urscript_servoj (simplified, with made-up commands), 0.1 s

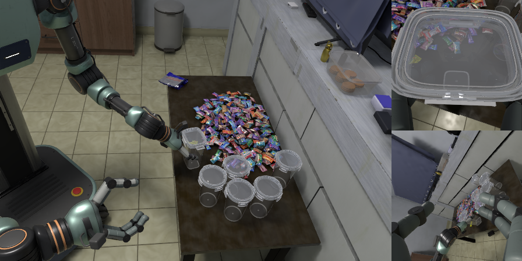R joints 33 -4 73 75 -77 79, 644 18 804, 26 96 -12, 45 -23 -86, 66, tips 0 -43 141, 12 41 143, -12 41 143. L joints -4 10 94 -31 -69 159, 478 442 510, 36 61 -71, 87 -50 0, 68, tips 0 44 145, 12 -41 146, -12 -40 147. Torso joints 476. Camera 935 -230 1383, -40 60 -69, 78 62 9
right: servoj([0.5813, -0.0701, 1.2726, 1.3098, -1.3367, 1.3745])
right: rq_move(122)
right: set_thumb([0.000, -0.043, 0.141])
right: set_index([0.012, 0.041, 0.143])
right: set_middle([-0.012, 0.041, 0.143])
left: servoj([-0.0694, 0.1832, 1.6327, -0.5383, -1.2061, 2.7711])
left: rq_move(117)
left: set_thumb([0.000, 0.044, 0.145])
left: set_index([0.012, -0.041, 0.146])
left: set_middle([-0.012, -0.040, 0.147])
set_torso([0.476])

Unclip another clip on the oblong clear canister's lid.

right: rq_move(121)
right: set_thumb([0.000, -0.042, 0.141])
right: set_index([0.012, 0.041, 0.142])
right: set_middle([-0.012, 0.041, 0.142])
left: servoj([-0.0505, 0.1738, 1.5438, -0.5686, -1.1661, 2.8340])
left: rq_move(147)
left: set_thumb([0.000, 0.010, 0.137])
left: set_index([0.012, -0.014, 0.141])
left: set_middle([-0.012, -0.013, 0.140])
